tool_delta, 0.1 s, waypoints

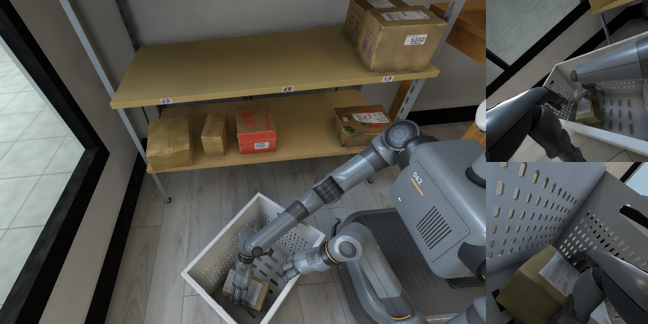R -65 1089 313, -4 100 -9, -34 -9 -94, 96, tips 17 -12 121, 30 115 117, 6 111 122, -18 112 119. L 134 836 296, 0 100 0, 100 0 7, 96, tips 17 13 122, 29 -106 123, 6 -107 125, -18 -107 121. Camera 1176, -5 73 68, 100 7 0

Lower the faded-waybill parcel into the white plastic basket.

R500500503500500500499t498516503i503496502m499495500r500490503 L499500502
